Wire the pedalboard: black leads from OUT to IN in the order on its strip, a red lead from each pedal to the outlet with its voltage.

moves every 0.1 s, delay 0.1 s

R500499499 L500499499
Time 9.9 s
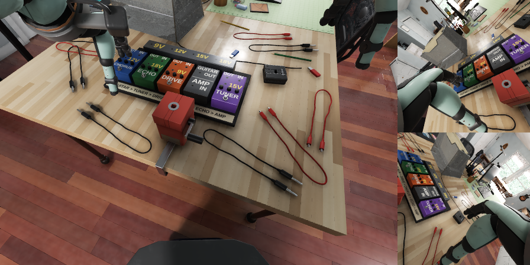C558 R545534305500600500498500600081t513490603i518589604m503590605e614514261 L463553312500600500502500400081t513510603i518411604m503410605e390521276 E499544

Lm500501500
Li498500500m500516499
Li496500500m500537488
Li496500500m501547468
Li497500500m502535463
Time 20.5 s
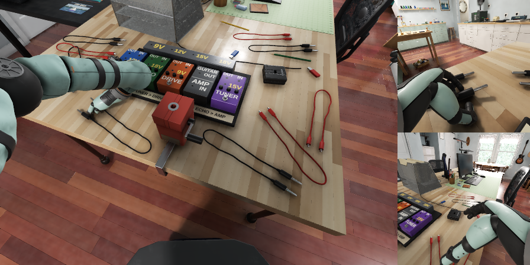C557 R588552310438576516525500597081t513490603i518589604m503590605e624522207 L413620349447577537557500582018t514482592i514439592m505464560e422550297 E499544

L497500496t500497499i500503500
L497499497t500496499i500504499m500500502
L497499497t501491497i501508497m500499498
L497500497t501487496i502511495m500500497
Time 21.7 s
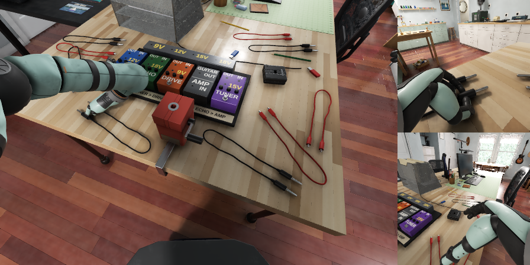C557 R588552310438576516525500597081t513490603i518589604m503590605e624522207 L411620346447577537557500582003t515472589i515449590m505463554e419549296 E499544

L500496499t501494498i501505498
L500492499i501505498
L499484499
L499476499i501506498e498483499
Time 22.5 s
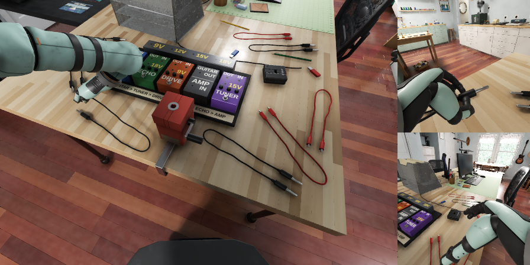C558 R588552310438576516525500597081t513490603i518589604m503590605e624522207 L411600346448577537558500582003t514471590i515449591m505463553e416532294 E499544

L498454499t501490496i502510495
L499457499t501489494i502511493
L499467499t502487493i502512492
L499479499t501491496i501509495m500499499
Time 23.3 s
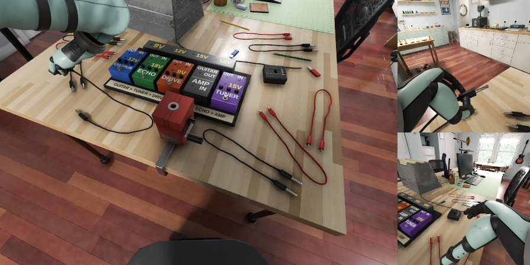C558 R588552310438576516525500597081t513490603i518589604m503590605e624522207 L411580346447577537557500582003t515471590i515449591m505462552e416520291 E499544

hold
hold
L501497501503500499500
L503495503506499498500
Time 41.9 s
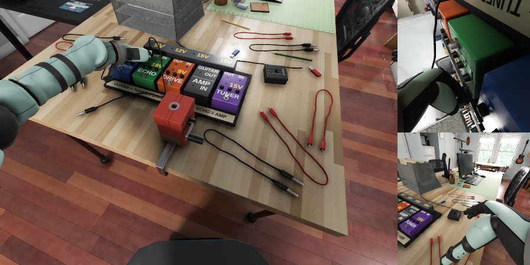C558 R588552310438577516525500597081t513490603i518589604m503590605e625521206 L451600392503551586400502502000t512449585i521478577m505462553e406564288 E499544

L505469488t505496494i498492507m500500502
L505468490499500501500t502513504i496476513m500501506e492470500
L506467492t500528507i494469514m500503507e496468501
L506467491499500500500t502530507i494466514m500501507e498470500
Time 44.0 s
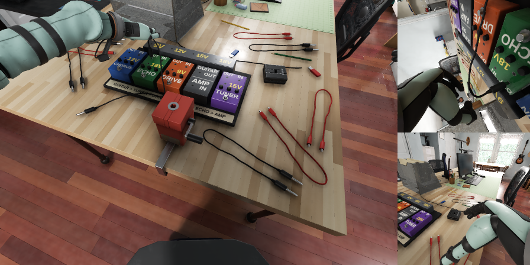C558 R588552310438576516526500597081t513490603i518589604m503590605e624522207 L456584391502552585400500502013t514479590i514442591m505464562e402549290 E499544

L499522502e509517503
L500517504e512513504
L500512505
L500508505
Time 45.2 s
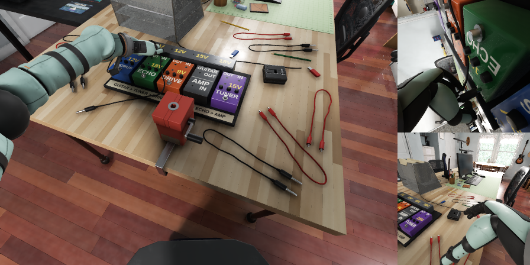C557 R588552310438576516525500597081t513490603i518589604m503590605e624522207 L456598397502552585400500502013t514479590i514442592m505464562e411561292 E499544

Lt500501500i500505500
Lt500502500i500505500
Li500505500
Li500505500
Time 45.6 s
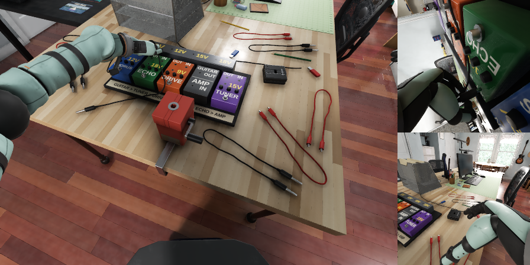C557 R588552310438576516525500597081t513490603i518589604m503590605e624522207 L456598397502552585400500502010t514478591i515449592m505463562e411561292 E499544

Li500505500
Li501505500
Li501505500
Li501505499
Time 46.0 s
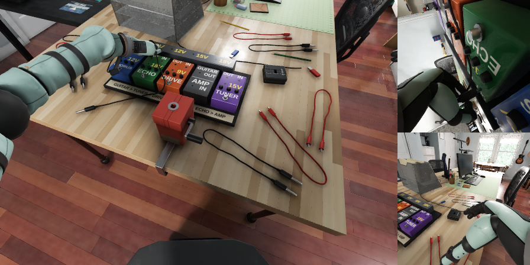C557 R588552310438576516525500597081t513490603i518589604m503590605e624522207 L456598397502552585400500502008t514479591i516454592m505463562e411561292 E499544

Lt501494498i501505497
Lt502483493i503514490m500500498
Lt503474486i505520482m500500497
Lt503478488i505519485
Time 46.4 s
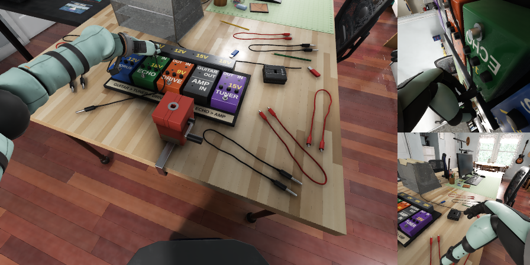C558 R588552310438576516525500597081t513490603i518589604m503590605e624522207 L456598397502552585400500502004t515476590i516457591m505463562e411561292 E499544

Lt502480489i504517487m500500497
Lt504477486i505518485m500500498
Lt504474483i505520482m500500498
Lt506473480i506521480m500500498
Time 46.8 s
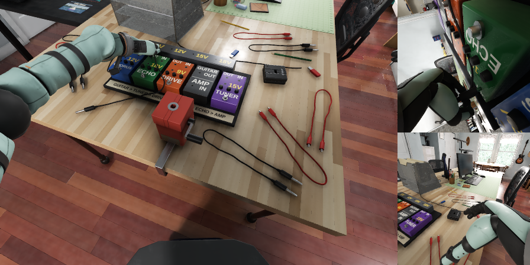C558 R588552310438576516525500597081t513490603i518589604m503590605e624521206 L456598397502552585400500502000t513470590i517461589m505462558e412561292 E499544

Lt506475482m500500498
Lm500500498
Lm500500498
Lt509481485m500500498
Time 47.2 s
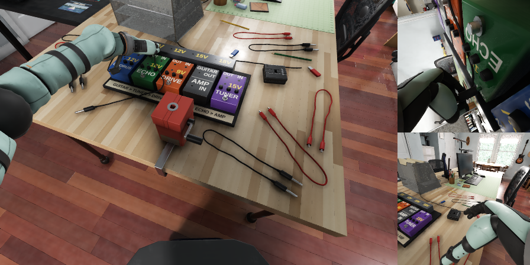C558 R588552309438576516526500597081t513490603i518589604m503590605e623521206 L456598397502552585400500502000t510462588i517465589m506462556e412561291 E499544

Li505516482
Lt507488492i503510489m500501500
Lt505503500i499494499m500500502
Lt503516504i497480503m500501504
Lt503518503i497478503
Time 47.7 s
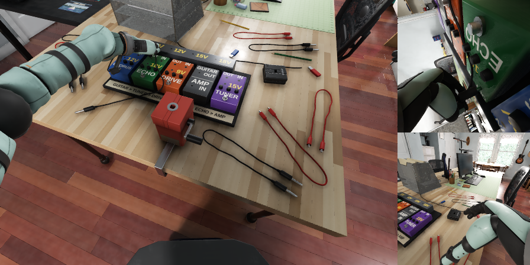C558 R587552309438576516525500597081t513490603i518589604m503590605e623521205 L456598397502553585400500502000t509462588i517461589m506462556e411560292 E499544

L497497494t504518502i497479502m500501503
Lt506512500i498486500m500500503
Li499491499m500500503
Lt501500500m499501503
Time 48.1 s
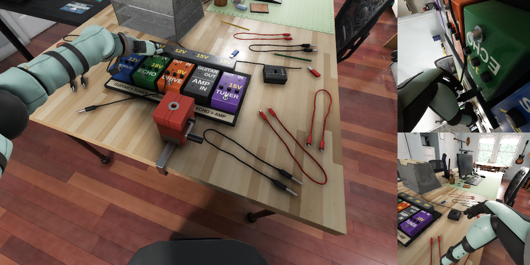C557 R588552310438576517525500597081t513490603i518589604m503590605e624522207 L456597397502552585400500502020t515482591i514438591m505462561e411561292 E499544

Lt499496500i500499500m499501503
Li500501501m500501503
Li500503501m500501502
Li500503501
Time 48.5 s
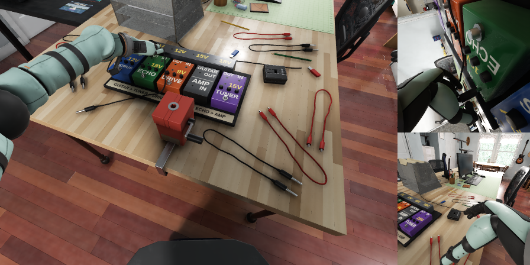C557 R588552310438576516525500597081t513490603i518589604m503590605e624522207 L456598396502552585400500502017t514480591i514437591m505464565e411561292 E499544

Li501504500m500501500
hold
Li501503500
Li500502500m500501499
Lm500500499
hold
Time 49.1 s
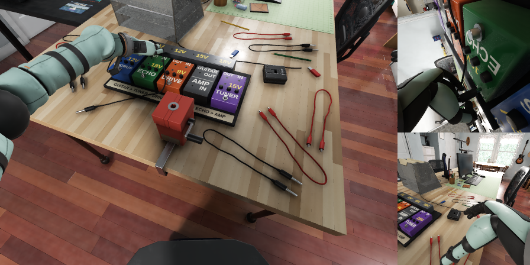C557 R588552310438576516525500597081t513490603i518589604m503590605e624522207 L456598397502552585400500502013t514479591i515442591m505464565e411561292 E499544

L499499498m500500499
L499500497i500501501m500499498
L498500497t500495499i500505500
hold
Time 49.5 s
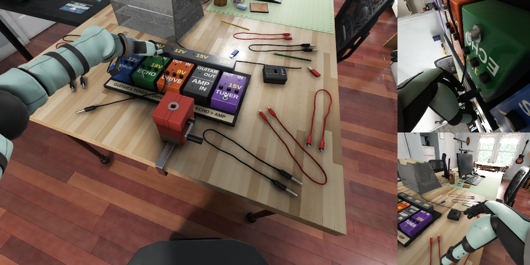C557 R588552310438576516525500597081t513490603i518589604m503590605e624522207 L456598396502552585400500502013t514479591i514443592m505464563e411561292 E499544

Lt500497500i501505500
Lt500501500i501505500
Li501505500
Li500505500
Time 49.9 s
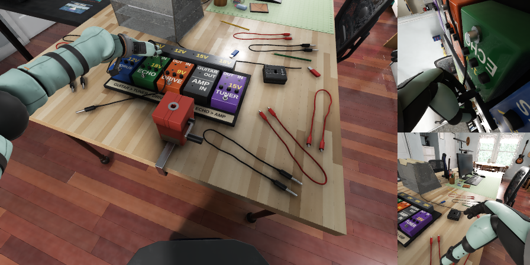C557 R588552310438576516525500597081t513490603i518589604m503590605e624522207 L455598396502552585400500502009t514478591i515450592m505463562e410561292 E499544

Li500505500
Li500505500
Li501505500
Lt500499499i500501499
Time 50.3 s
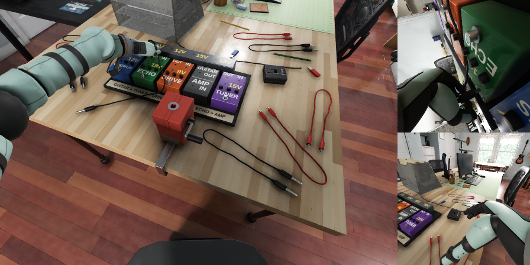C557 R588552310438576516525500597081t513490603i518589604m503590605e624522207 L456598396502552585400500502007t514478591i516455592m505463562e410561292 E499544

Lt501492497i502506496m500500499
Lt501486495i502511492m500500497
Lt502483493i503514490
Li502514490
Lt502486494i502513492m500500497
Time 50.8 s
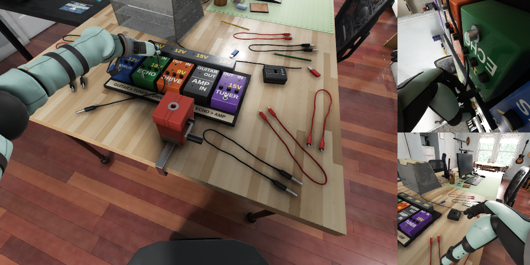C558 R588552310438576516525500597081t513490603i518589604m503590605e624522207 L455598396502552585400500502004t514475591i517456591m505462560e410561292 E499544

Lt501488494i502511493
Lt502486493i503513492
Lt501488494i502512493m500500498
hold
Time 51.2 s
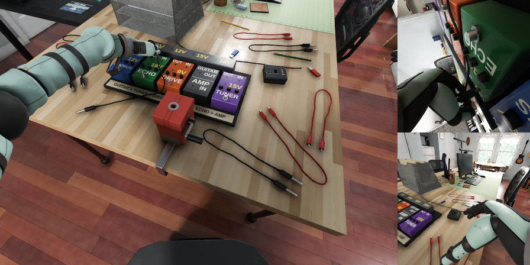C558 R588552310438576516525500597081t513490603i518589604m503590605e624522207 L455598396502552585400500502003t514475591i516456592m505462557e410561292 E499544

Lt501490495i502509494
Lt501496498i500500497m500501502
Lt500502499i499490499m500501503
Lt500504500i499488499m500500503
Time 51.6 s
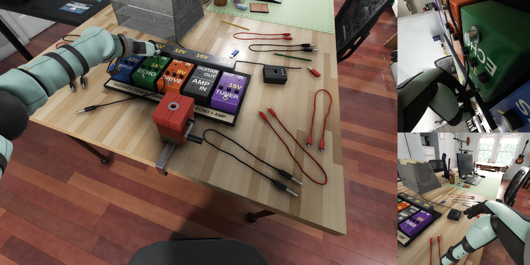C558 R588552310438576516525500597081t513490603i518589604m503590605e624522207 L455598396502552585400500502004t514474591i516454592m505462556e410561292 E499544

Lt500505500i498489500m500500503
Li499495500m500500503
Lt500501500m500500504
Lm500500504
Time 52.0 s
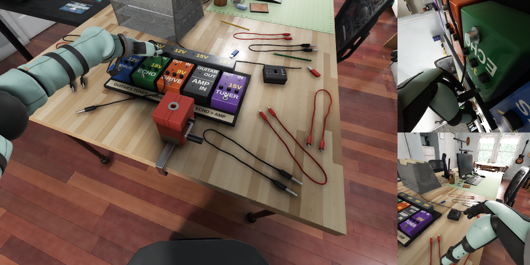C557 R588552310438576516525500597081t513490603i518589604m503590605e624522207 L455598396502552585400500502014t514479591i514442591m505463560e410561292 E499544

L498497499t500499500i500500501m500500504
L496496498m500501504
L496496498
Lm500501501
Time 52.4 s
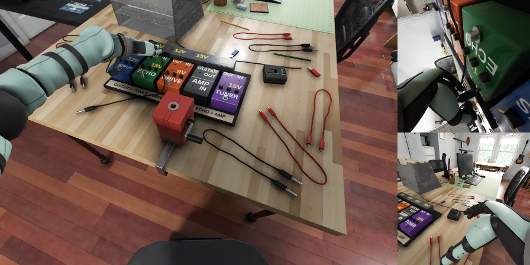C557 R588552310438576516525500597081t513490603i518589604m503590605e624522207 L455598396502552585400500502014t514479591i514442592m505463565e409561292 E499544

hold
Lt500497500i500504500m500500498
Lt501495500i501506500m500500497
hold
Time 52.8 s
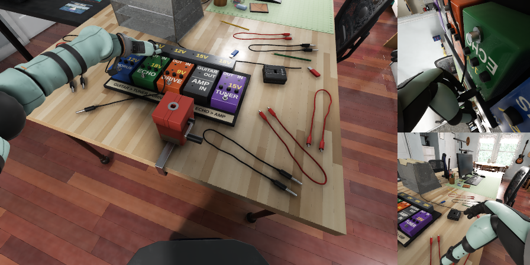C557 R588552310438576516525500597081t513490603i518589604m503590605e624522207 L455598396502552585400500502012t514477591i514444592m505463565e409561292 E499544

Li501506500
Lt500503500i501506500
Li501506500
Li501506500
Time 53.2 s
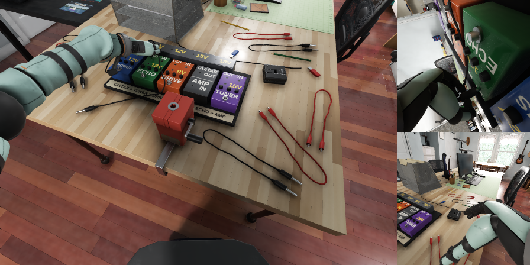C557 R588552310438576516525500597081t513490603i518589604m503590605e624522207 L455598396502552585400500502007t514476591i516451592m505463563e409561292 E499544

Lt500496498i500504497
Lt501489496i501509494m500500497
Lt502484493i503514490m500500497
Lt502485493
Lt502485493i503514491m500500497
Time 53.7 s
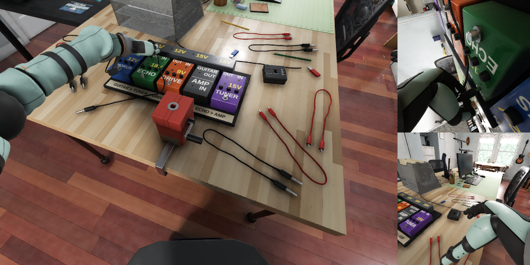C558 R588552310438576516525500597081t513490603i518589604m503590605e624522207 L455598396502552585400500502003t515474590i516454591m505463560e409561292 E499544

hold
Li503515490m500500498
Lt501485493m500500498
Lt502482490i504518487m500500498
L498498497t503476485i505523481m500500498
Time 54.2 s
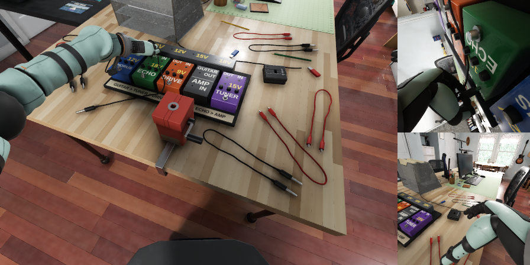C558 R588552310438576516525500597081t513490603i518589604m503590605e624522207 L455597396502552585400500502003t515473590i516453592m505462557e409561292 E499544

L497499497t504475484i506524480m500500498
L497501497i506524479m500500498
L498504497i506525479m500500498
L498507498
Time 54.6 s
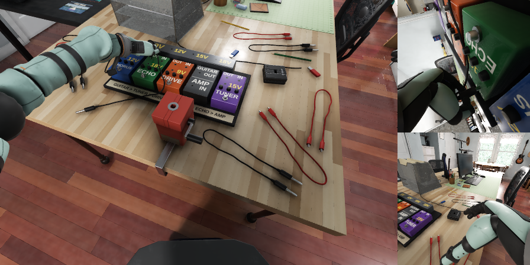C558 R588552310438576516525500597081t513490603i518589604m503590605e624522207 L454598396502552585400500502001t515471589i515453592m505462555e409561291 E499544

L498509498
L498511499
L497512500t505476484i507526478m500500499
L497508499
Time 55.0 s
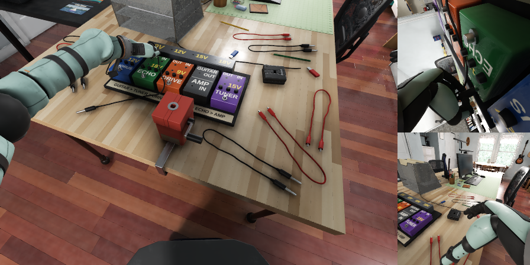C557 R588553310438576516525500597081t513490603i518589604m503590605e623522208 L454600396502552585400500502001t514471589i515453592m505462553e410563292 E499544

hold
hold
hold
hold
L498501497
